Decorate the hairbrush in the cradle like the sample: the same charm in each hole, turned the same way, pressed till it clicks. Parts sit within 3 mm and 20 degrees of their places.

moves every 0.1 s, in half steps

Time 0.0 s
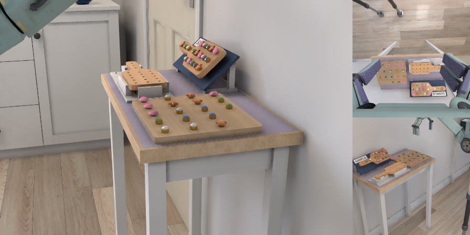C520 R434504503500600500477500597120e485486442

R500500500500500500460
R519500491500502500460e506500480
R546500475500504500460e516500451
R573500462500506500460e520500425
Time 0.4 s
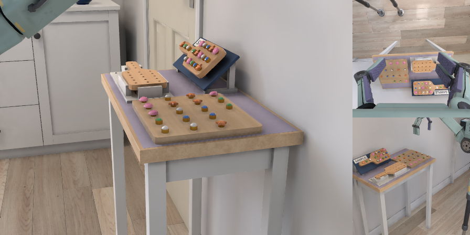C520 R440504499500600500479500598101e487486438

R590500453500508500460e519500407
R594500449500508500460e514500403
R596498449500508500460e507498404
R596500449498508498460e499498410
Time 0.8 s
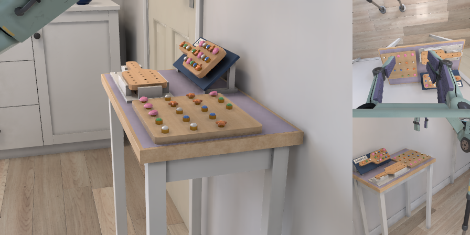C520 R460504489499600501484499599064e490487418

R598500449498508498460e493498415
R596508449500508500463e494504421
R596518449500508500500e500514428
R590536451500508498500e507530438
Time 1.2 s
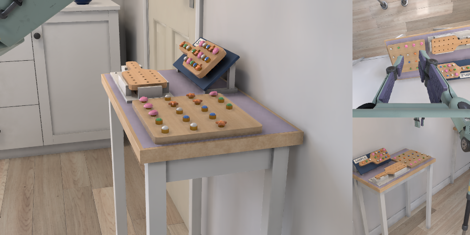C520 R480507478499600500490500600028e489488401

R584552456498508498500e512542447
R573566462498508498500e514548453
R565578467500508500500e500532448
R556588470500508500500e492526445
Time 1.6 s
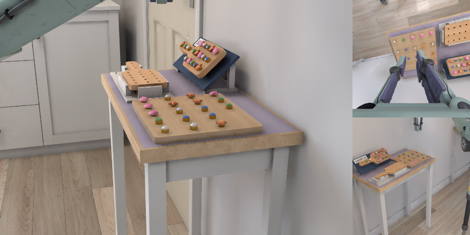C520 R493519472500600500495500600023e491497390

R550592474500508498500e498534454
R542596479500508498500e507548462
R535602483500508500500e509552467
R527606486500508500500e504546470
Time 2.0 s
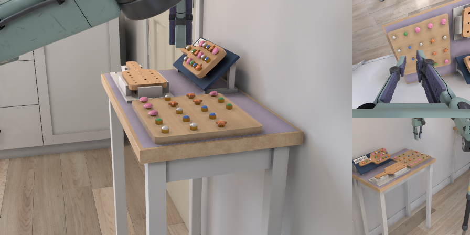C520 R504542466500600500502500600023e492505381

R521604490500508500500e494520471
R515594493500508498500e494514477
R508582495500508498500e499520484
R502564498502508500500
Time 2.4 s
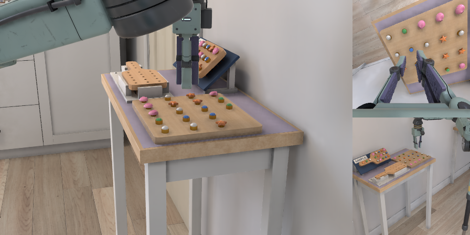C520 R506559465500600500507500600023e492510377

R502542498
R500522498
R500508500500502500500
hold
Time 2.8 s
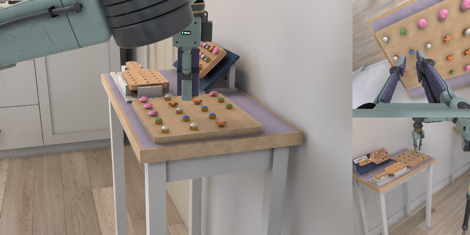C520 R506565465500600500510500600023e492513376

hold
R500502500
R500520500
R498540500
R498550500
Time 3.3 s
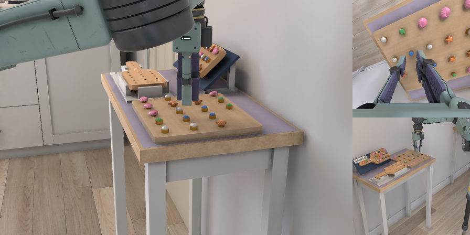C520 R506569465500600500510500600023e492515376

R498548500
R498536500
R500522500
R500510500
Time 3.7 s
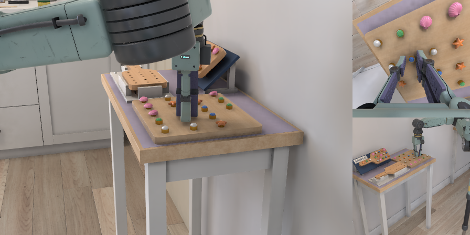C520 R506577465500600500510500600023e493519375

hold
hold
R500498500500500500477
hold
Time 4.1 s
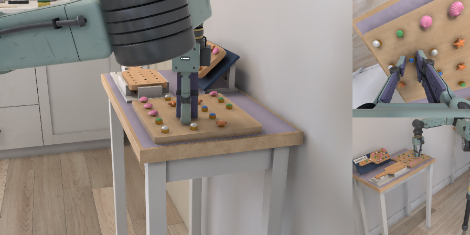C520 R506577465500600500510500600022e493519375

hold
hold
hold
hold
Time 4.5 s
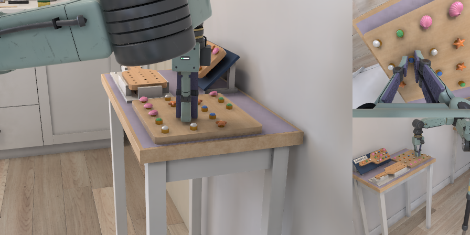C520 R506577465500600500510500600013e493519375

hold
hold
hold
hold
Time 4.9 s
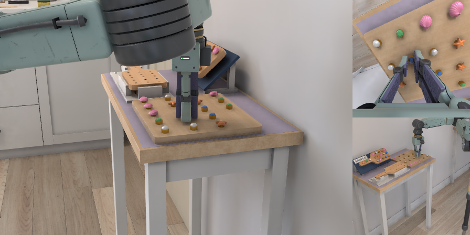C520 R506577465500600500510500600013e493519375

R500480500
R500458502
R493442512
R486440525
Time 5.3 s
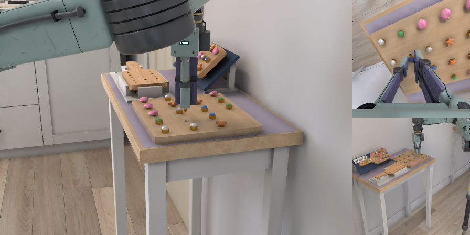C520 R505568466500600500510500600013e493515376

R472454550
R458472573
R451490586500498500500
R451498588
